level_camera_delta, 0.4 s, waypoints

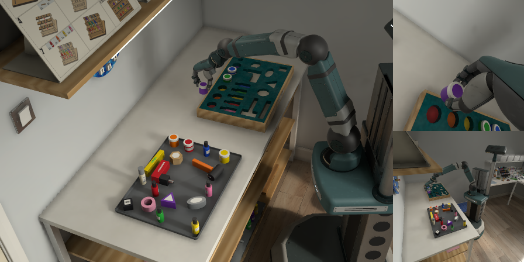R -41 1194 1640, -1 100 -1, -78 0 62, 33, tips 15 21 124, 21 70 125, 4 70 125. Base. Camera 1338, -4 66 75, 100 6 0

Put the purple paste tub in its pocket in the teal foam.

R576505639500528500485t501510498i500493498m500497499 B500500500
